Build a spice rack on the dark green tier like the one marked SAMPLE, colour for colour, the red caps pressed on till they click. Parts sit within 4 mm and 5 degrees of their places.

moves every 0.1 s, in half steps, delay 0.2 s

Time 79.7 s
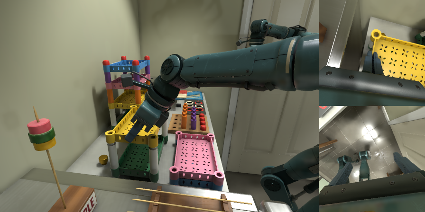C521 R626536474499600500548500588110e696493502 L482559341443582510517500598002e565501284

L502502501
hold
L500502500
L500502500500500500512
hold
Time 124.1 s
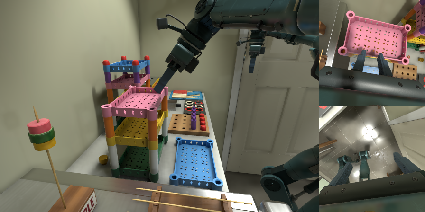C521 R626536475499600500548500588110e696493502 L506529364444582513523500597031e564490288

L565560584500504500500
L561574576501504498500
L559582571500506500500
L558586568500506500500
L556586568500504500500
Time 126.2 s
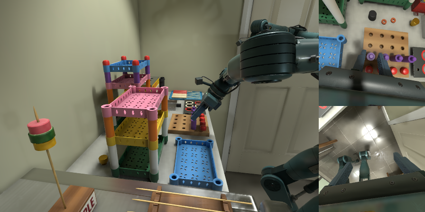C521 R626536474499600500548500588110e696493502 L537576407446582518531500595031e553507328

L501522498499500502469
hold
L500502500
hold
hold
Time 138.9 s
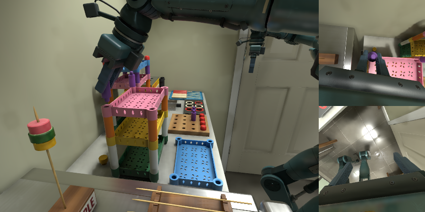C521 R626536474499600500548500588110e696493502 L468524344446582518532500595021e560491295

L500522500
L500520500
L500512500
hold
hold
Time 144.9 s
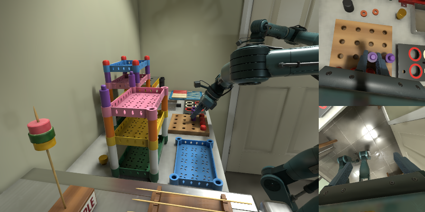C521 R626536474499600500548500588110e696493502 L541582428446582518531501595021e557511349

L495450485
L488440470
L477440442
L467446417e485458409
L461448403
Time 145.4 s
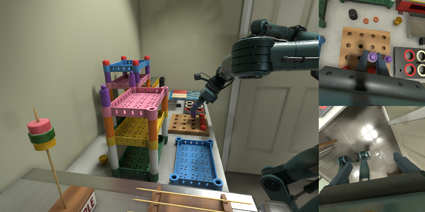C521 R626536475499600500548500588110e696493502 L539570423446582518532500595021e555504340

L461446398
L459446397
L459446397
L461446398e525476392
L461446398e534476397
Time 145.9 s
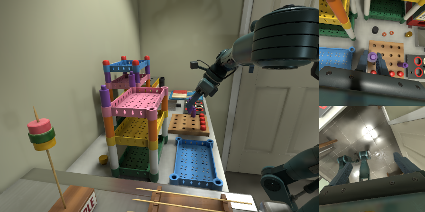C521 R626536474499600500548500588110e696493502 L529555396446582518532500595021e555496310

L459446397
L459446397
L461446398
L461446398
L459446397
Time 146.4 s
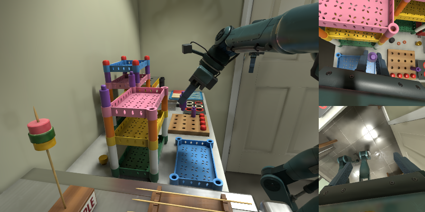C521 R626536474499600500548500588110e696493502 L518540368446582518532500595021e566493283

L458446399
L463450405
L467456415
L477466436e523498479
L484478458
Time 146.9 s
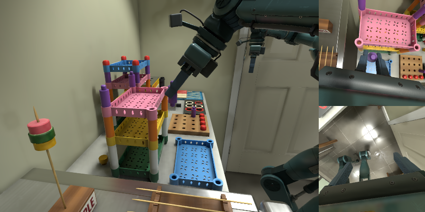C521 R626536474499600500548500588110e696493502 L507526341446582518532500595021e578496269

L491490479
hold
hold
hold
hold
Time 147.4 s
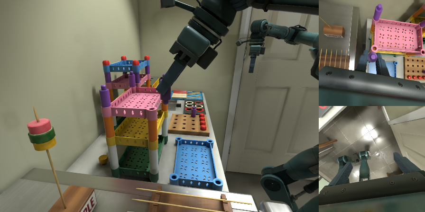C521 R626536474499600500548500588110e696493502 L504522333446582518531500595021e580496267

hold
L501500503
hold
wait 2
L486502508
L474502518
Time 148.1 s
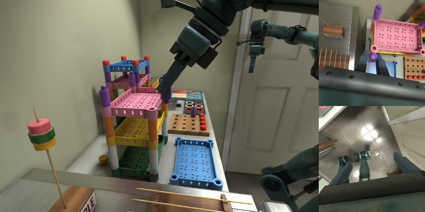C521 R626536474499600500548500588110e696493502 L504522334446582518531500595021e579495267

L468508524
L466512522
L475514514
L486518508
L494520504
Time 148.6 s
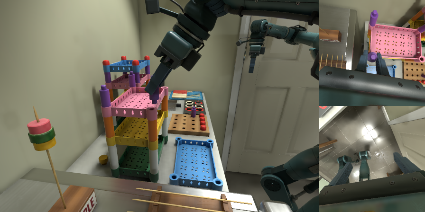C521 R626536474499600500548500588110e696493502 L497524339446582517531500595021e574494273

L497522501
L500522500
L501518498
L501510498
L500504500
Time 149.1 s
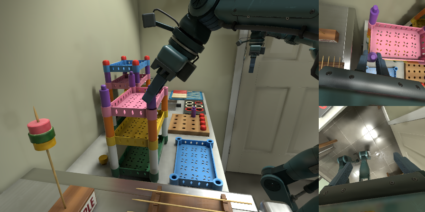C521 R626536474499600500548500588110e696493502 L496530339446582518531500595021e574495273

hold
hold
L500502500501500498510
hold
L499500502500500500500
L501496503
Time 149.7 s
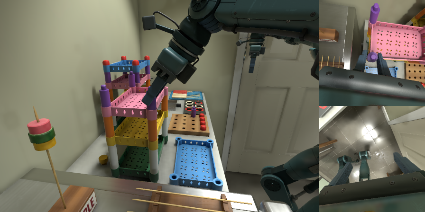C521 R626536474499600500548500588110e696493502 L496530339446582518531500595031e574495273

L504484500
L511468498
L520448497
L529438502
L534452519
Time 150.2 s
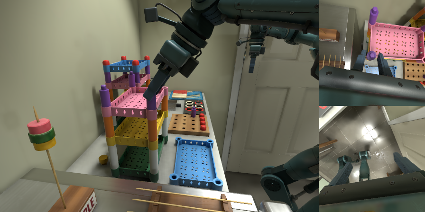C521 R626536474499600500548500588110e696493502 L498523339446582518531500595031e575494272

L537478539e494482511
L537510563
L538534580
L541548590
L543554593
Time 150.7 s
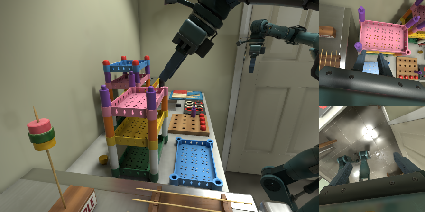C521 R626536474499600500548500588110e696493502 L508520352446582518531500595031e571491277

L542556594
L542554594e462490569
L542554594
L542552594
L542556594
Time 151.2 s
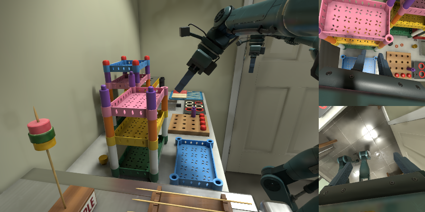C521 R626536474499600500548500588110e696493502 L520535377446582517531501595031e561489294

L540554594
L542554594e477512596
L543554593e485510599
L543554593
L542554594
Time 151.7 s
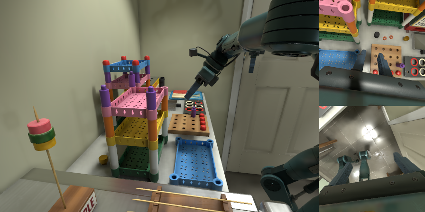C521 R626536474499600500548500588110e696493502 L531550403446582517531501595031e554492320

L542554594500502500500
L541552592
L539548585
L534544575
L526532557e521516559
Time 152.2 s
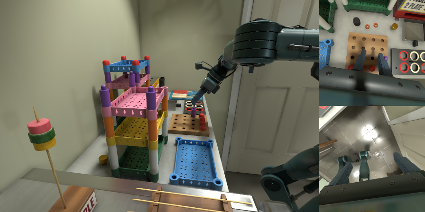C521 R626536474499600500548500588110e696493502 L542565428446582517532501595031e557501348

L516520538
L506508517
hold
L500500500
hold
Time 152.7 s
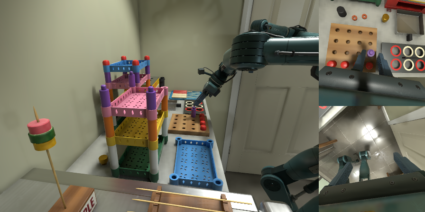C521 R626536474499600500548500588110e696493502 L546570437446582518532501595031e560504357

hold
L490506503
L483514505
L483524505
L488532504
L493538502
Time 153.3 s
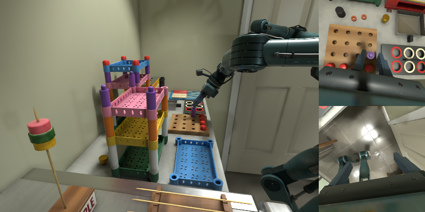C521 R626536474499600500548500588110e696493502 L544573438446582518532501595031e560506358

L497542501
L500534500
L500522500500500500469
L500510500
hold
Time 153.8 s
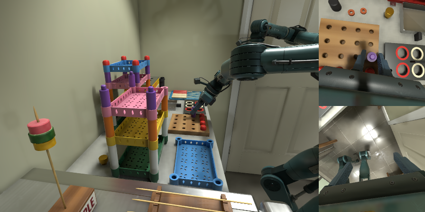C521 R626536474499600500548500588110e696493502 L543582438446582518532501595028e561511359

hold
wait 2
L500498500
L500484500
L499466497
L493446489
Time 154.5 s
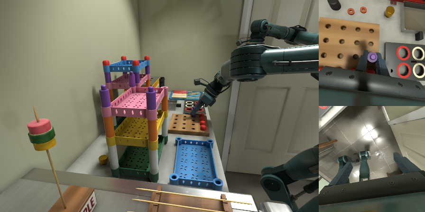C521 R626536474499600500548500588110e696493502 L543582438446582518532501595021e561511359

L485432477
L476430455
L465430434
L458430423e478448415
L457428420
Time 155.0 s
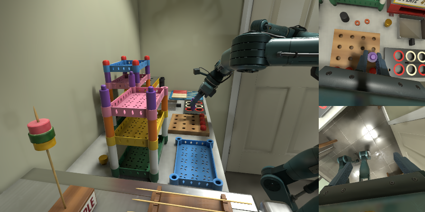C521 R626536475499600500548500588110e696493502 L539566431446582518532501595021e556501347

L459428421
L458430418
L458428418
L457428420
L457428420
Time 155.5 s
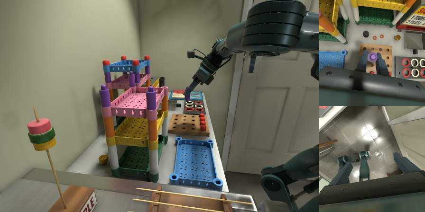C521 R626536474499600500548500588110e696493502 L527546409446582518532500595021e554490322

L459430421
L461434426e519480430
L466442436e518482445
L475458452e514488462
L483474470
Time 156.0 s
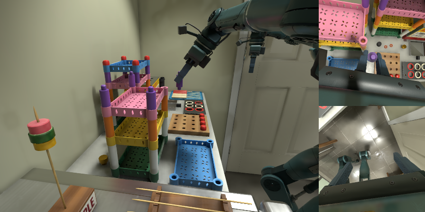C521 R626536474499600500548500588110e696493502 L517527388446582518532500595021e559485303

L490486486
hold
hold
hold
L488502508
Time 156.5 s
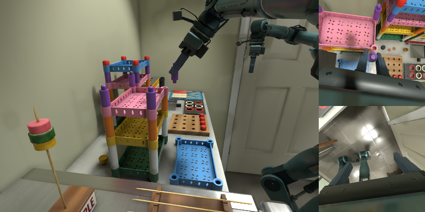C521 R626536474499600500548500588110e696493502 L513522382446582518532501595021e560484300

L474502518
L466506524
L466512524
L475516516
L486518510
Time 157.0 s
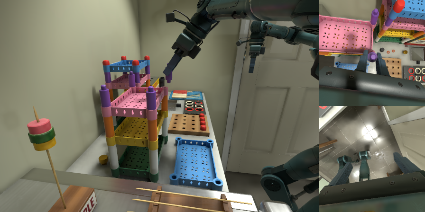C521 R626536474499600500548500588110e696493502 L507523387446582518532501595021e558485305

L494520504
L499520502
L500522500
L500520500
L500512500
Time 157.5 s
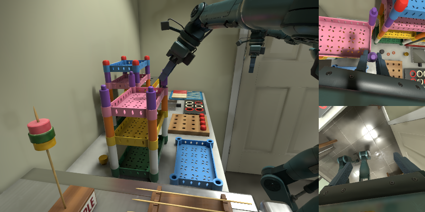C521 R626536474499600500548500588110e696493502 L505529388446582518532501595021e557487307

hold
hold
L500502500500500500510
hold
hold
L500494500
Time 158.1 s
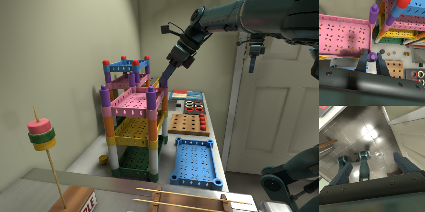C521 R626536474499600500548500588110e696493502 L505530388446582518532501595031e557488306

L505482498
L512468496
L521452491
L526444482500500500485
L528462472e513484471
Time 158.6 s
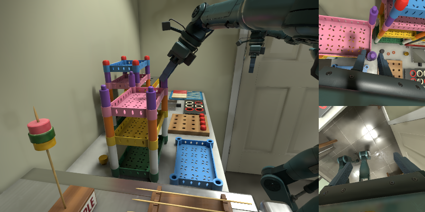C521 R626536474499600500548500588110e696493502 L507525387446582518532501595031e558485305

L525494462500498500500e514496462
L523534449500494500500e515512452
L520564439500494500500
L521584433501494498500
L519592430501494498500
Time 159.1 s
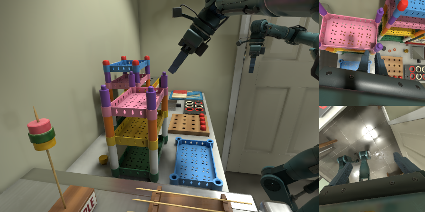C521 R626536475499600500548500588110e696493502 L514523377445582517530501596016e562487293

L519594430500494500500
L522592429500494500500
L522592429500494500500
L520592429498494499500
L520592429498494499500
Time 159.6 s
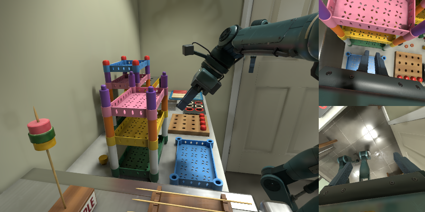C521 R626536474499600500548500588110e696493502 L519548358444582514524500597016e571499276

L521590431500494500500
L520586435500494500500
L517576442500496500500
L514556456500496500500
L509536471
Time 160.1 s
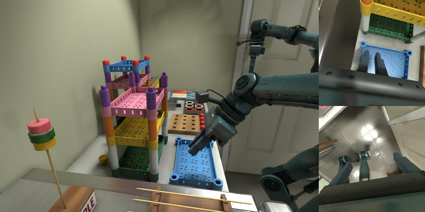C521 R626536474499600500548500588110e696493502 L525573339444582511519500598016e581505265

L505516487
hold
L500500500
hold
hold
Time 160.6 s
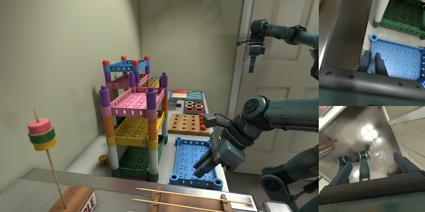C521 R626536474499600500548500588110e696493502 L527579334444582510518500598016e583506264

L500500500
L497504501
L491510501
L489518500
L493524502e485500512
L497528501e485498512
L497528501
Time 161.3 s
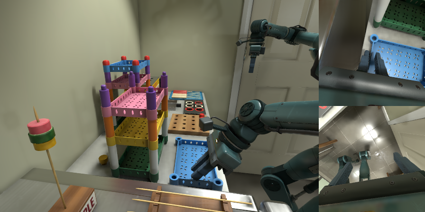C521 R626536474499600500548500588110e696493502 L525583334444582510518500598016e581506265

L498528499
L500522500
L500514500500500500484
hold
hold
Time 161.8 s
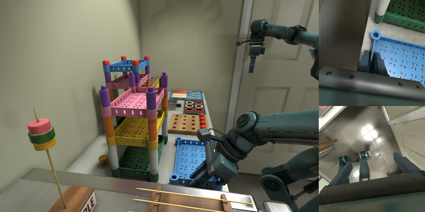C521 R626536474499600500548500588110e696493502 L525589334444582510518500598011e579507268

hold
hold
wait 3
L500490500
L500474500
L500448500
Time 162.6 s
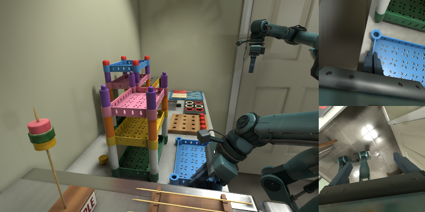C521 R626536474499600500548500588110e696493502 L525589334444582510518501598002e579507268

L500418500
L500396500
L500384500
L500380500
L499378502
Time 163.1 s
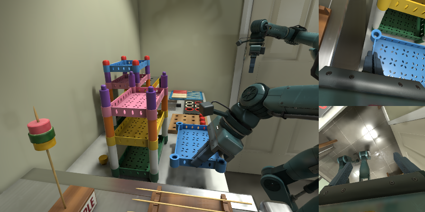C521 R626536474499600500548500588110e696493502 L525566334444582510518501598002e586504262

L497378501
L497378501
L494380500
L489380502
L479386505e472470524
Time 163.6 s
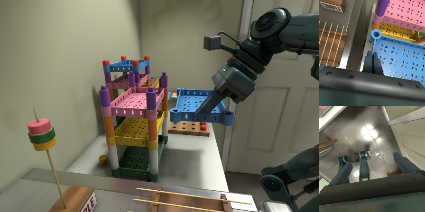C521 R626536474499600500548500588110e696493502 L524533334444582510518501598002e586501262

L468396505e467462531
L452420508e466464534
L434452512e465472536
L420488515e468480535
L412518514502502501500
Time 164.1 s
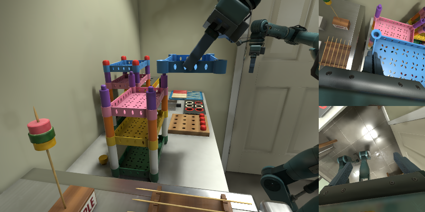C521 R626536474499600500548500588110e696493502 L513509336444582509518501598002e577492270

L423532512
L445530510
L468520505
hold
hold
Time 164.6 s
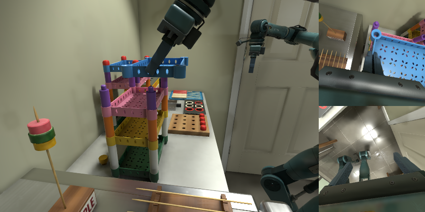C521 R626536474499600500548500588110e696493502 L496514339444582510518500598002e571491277

hold
hold
L484500503
L467500507502500501500
L456502509
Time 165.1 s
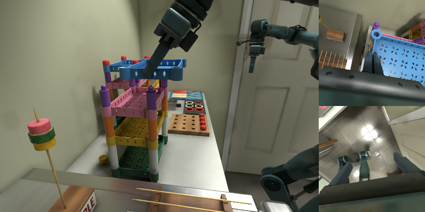C521 R626536474499600500548500588110e696493502 L495514339444582510519500598002e571491278

L452502510
L456506509
L465510508
L477512504
L489514502
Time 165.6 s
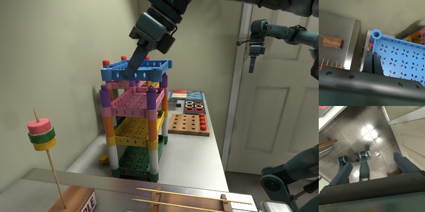C521 R626536474499600500548500588110e696493502 L483516341444582511519500598002e566490285

L498516499
L501516498
L500518500
L500518500
L500510500
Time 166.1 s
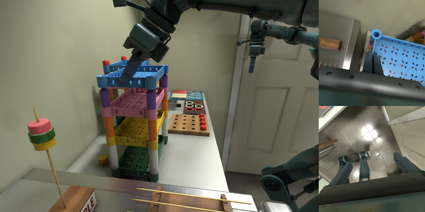C521 R626536474499600500548500588110e696493502 L481521342444582511518500598002e565491285

hold
hold
L500502500500500500512
hold
hold
hold
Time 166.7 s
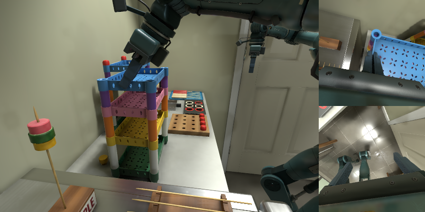C521 R626536474499600500548500588110e696493502 L481522342444582511518500598011e565492285

hold
hold
L504492500
L511478498
L523464502500500500518
L540454508
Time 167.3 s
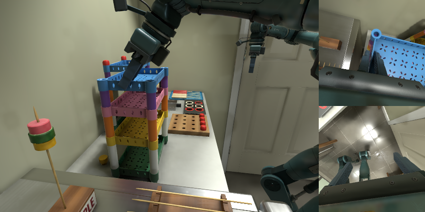C521 R626536474499600500548500588110e696493502 L483520341444582511519500598014e566491284

L554458526500502500500e509480493
L565476550500504500500
L572492569500504500500
L579498580500504500500
L584506584499506497500
